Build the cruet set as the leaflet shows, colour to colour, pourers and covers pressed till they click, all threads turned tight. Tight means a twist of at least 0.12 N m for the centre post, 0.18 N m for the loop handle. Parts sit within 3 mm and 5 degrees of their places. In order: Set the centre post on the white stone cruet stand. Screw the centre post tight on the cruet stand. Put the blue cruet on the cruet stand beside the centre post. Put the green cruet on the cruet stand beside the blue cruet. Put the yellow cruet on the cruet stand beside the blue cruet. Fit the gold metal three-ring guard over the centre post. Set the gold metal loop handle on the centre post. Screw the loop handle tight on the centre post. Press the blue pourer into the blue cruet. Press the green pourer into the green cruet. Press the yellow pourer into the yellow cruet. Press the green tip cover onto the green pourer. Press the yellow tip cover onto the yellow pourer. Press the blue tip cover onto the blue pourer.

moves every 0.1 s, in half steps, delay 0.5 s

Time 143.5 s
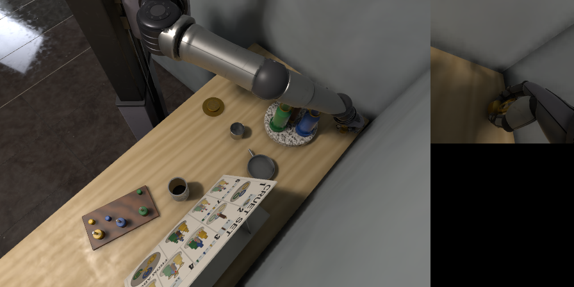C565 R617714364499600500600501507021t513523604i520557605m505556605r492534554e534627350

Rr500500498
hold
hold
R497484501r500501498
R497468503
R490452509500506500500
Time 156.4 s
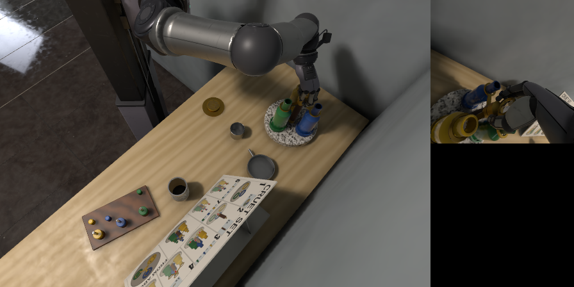C565 R571674370499600500541500409025t513520605i520557605m505558605r492534556e520595339

R499500504500612500500t500511498i499494498m500497498r500500498
R499498504500632500500t501509498m500498498r500500497
R499498504498644499500t502509499m500496499
R499496504498650499500t503510498i499494499m500496499r500500498
R499498504497650501500t503511498r500500498
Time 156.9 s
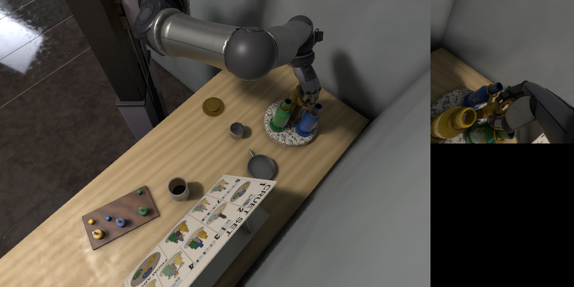C565 R571674370499600500534500406024t513518605i520555606m505554606r492534556e521595340

R499498504499650502500t504512497i499493498m500494498r500500498
R499498502499650502500t504513497i499492498r500500498
R499498502500652500500r500500498
R500496500498652499500r500500498
R500496500498652499500
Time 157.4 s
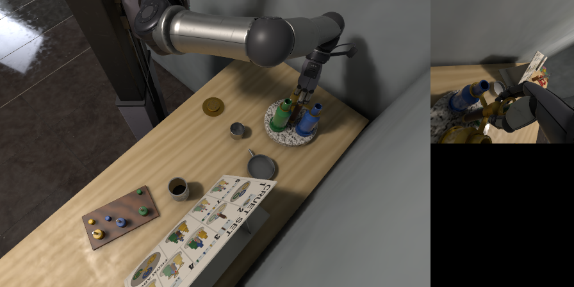C565 R570674370500600500442500418021t511521604i520554606m505555605r492534552e530599350

R500496500500652500500r500501498
R500496500500650500500
R500496500500640500500
R500496500500626500500e433506423
R498496499502598501500t504512497i499491497r500501499
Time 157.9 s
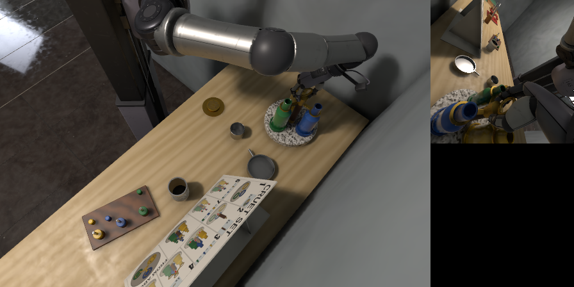C565 R570674370500600500400500508021t512521604i520554606m505554605r492534549e530605347

R498496499503568499500t503509498i499493498m500495498
R498498499501528498500t501503499i500498499m500498499r500501500
R497498501501492498500t500499500i500501500m500501500r500499501
R497498501500452500500t500498500i500502500m500502500
R497498501500418500500t500497500i499503500m500503500
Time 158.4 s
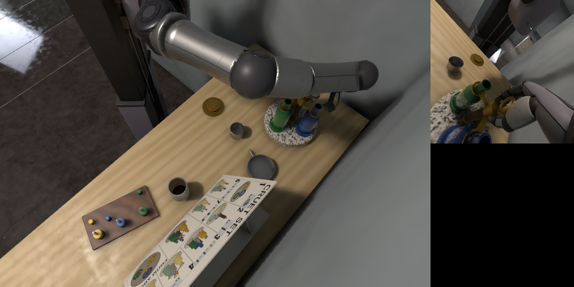C565 R571674370499600499446500584021t512521604i520555606m505554605r492535547e520607333

R499498502500388500500t500496500i499504500m500504500
R499498502500368500500t500496500i500507499m500507499r500499503
R499500502500356500500t500498500i500505499r500499505
R499498504500352500500t501499500i500503500m500503500
R499498504500350500500r500500504
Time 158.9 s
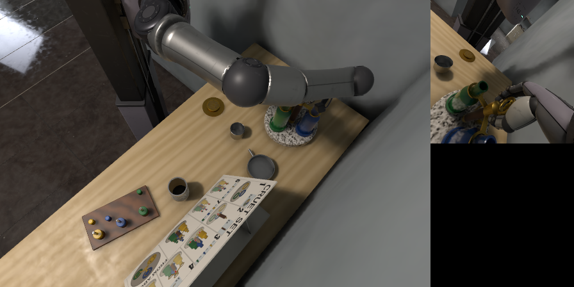C565 R570674370499600500440500580026t512519604i520557606m505557606r492535548e520607334

R497498503499348502500m500499500r500500503
R497496501499348502500i500499500m500499500
R497498501499348502500
R498498499500350500500r500501502
R498498499500350500500
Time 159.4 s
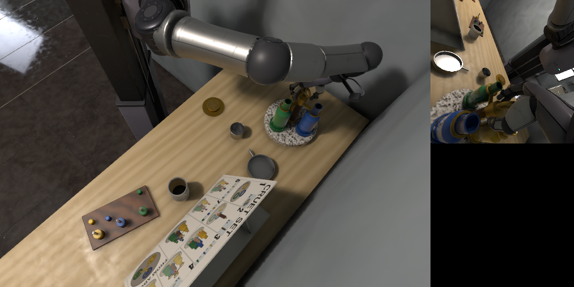C565 R571675370500600500400500497035t512516604i520563605m505564605r492533553e530606347

R500498500500350500500
R499498504500350500500t500504500i500495500m500496500
R498496506500360500500i500494500m500495500
R496496505500374500500t500504500i500494500m500495500r500500499
R496498505500404500500t500504500i500494500m500495500
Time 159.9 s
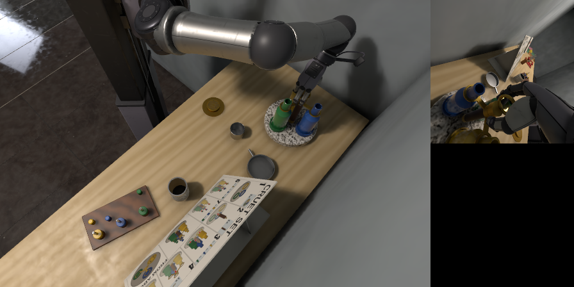C565 R571675370500600500452500412035t513516604i520563606m505563605r492534556e529600348

R499498504500434500500t500499500i500494500m500495500
R499498504500472500500i500496500m500495500
R499498504500508500500t499500500i500497499m500499500
R499498504500548500500t500506499i499496499m500498499
R499498504498582499500t500512498i499493498m500496498r500500498
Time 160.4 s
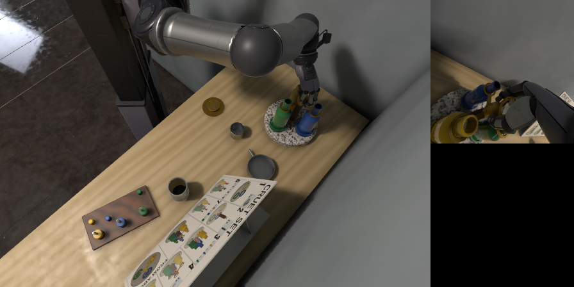C565 R571674370499600500541500409025t513519604i520556606m505557605r492534555e520595339

R499498504498612499500t501515497i498492497m500494497
R499498504498632499500t502513497r500500498
R499498504498644499500t503514497i499491498m500493498r500500498
R499496504498648499500r500500498
R499496504500650500500i499492498m499493498r500500498
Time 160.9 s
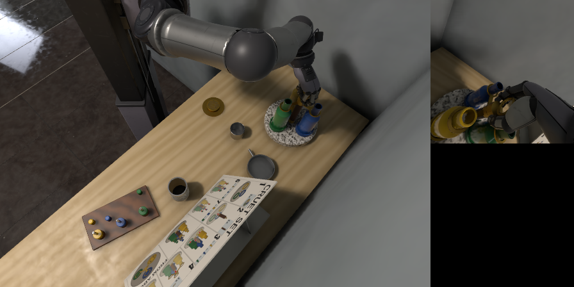C565 R571674370499600500534500406022t512520604i520554606m505555605r492534555e521595340

R499498504500650500500t504514497m499493497r500500498
R499498504500652500500
R499498504500652500500r500500498
R499496502499652502500
R499496502499650502500
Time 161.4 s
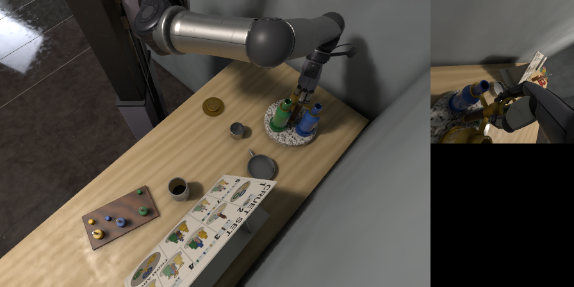C565 R571674370500600500442500418020t511521604i521553606m506554606r492534552e530600350

R499496502499650502500i498491497r500501498
R499496502500650500500
R500496500500640500500e438506421
R500496500500626500500
R499496502500598500500
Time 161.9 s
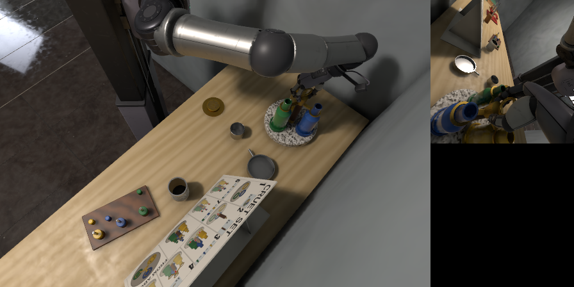C565 R570675370500600500400500509020t512521604i521553606m505554605r492534549e530606347

R499496502500568500500
R499496502500540500500
hold
hold
hold
